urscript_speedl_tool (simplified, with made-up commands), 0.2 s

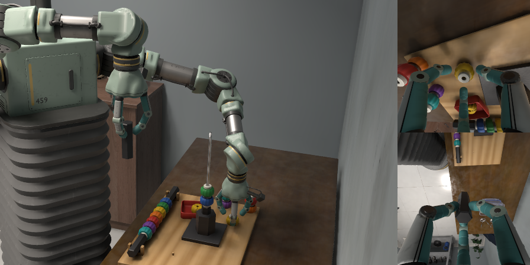R -150 461 1129, 0 100 0, 67 0 -75, 21, tips 0 -19 146, 17 9 146, -16 9 147. L 152 879 1451, 0 99 16, -6 16 -99, 53, tips 0 35 146, 30 -17 146, -30 -17 146. Base. Camera 925, 2 38 93, 100 -5 0

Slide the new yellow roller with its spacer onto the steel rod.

right: speedl(in_tool([0.000, 0.000, 0.000, 0.00, 0.00, 0.00]), a=5)
right: rq_move(245)
right: set_thumb([0.000, 0.000, 0.000])
right: set_index([0.000, 0.000, 0.000])
right: set_middle([0.000, 0.000, 0.000])
left: speedl(in_tool([-0.004, 0.002, 0.027, 0.00, 0.00, 0.00]), a=5)
left: rq_move(159)
left: set_thumb([0.000, 0.000, 0.000])
left: set_index([0.000, 0.000, 0.000])
left: set_middle([0.000, 0.000, 0.000])
set_base([0.000, 0.000, 0.00])
